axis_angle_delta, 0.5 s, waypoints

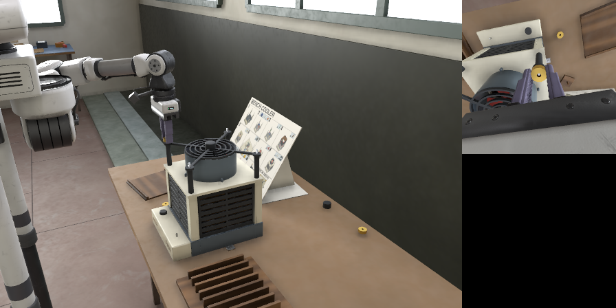R 555 134 289, 0 0 -100, -5 100 0, 23. Base. Camera 248 -990 725, 38 83 -40, 90 -43 -2

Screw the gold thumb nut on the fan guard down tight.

position: 0.0 0.0 0.0; rotation: 0.00 0.00 -1.00 32.3; gripper: 3.5
base: 0.0 0.0 0.0
